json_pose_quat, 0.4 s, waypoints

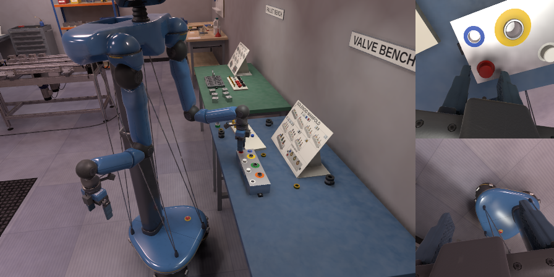R 43 -514 114, 0 0 -100, -99 12 0, 94. L 458 186 95, 0 0 -100, 0 -100 0, 40. Base. Camera 798 -1105 959, -33 79 -52, 93 37 -3
{"right": {"position": [0.043, -0.514, 0.114], "rotation": [0.001, 0.664, -0.748, -0.001], "gripper": 0.094}, "left": {"position": [0.458, 0.186, 0.095], "rotation": [0.000, -1.000, 0.000, -0.001], "gripper": 0.040}, "base": [0.000, 0.000, 0.000]}

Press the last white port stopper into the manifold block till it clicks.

{"right": {"position": [0.043, -0.513, 0.113]}, "left": {"position": [0.458, 0.240, 0.115], "rotation": [0.000, -1.000, 0.000, 0.000]}, "base": [0.000, 0.000, -0.001]}
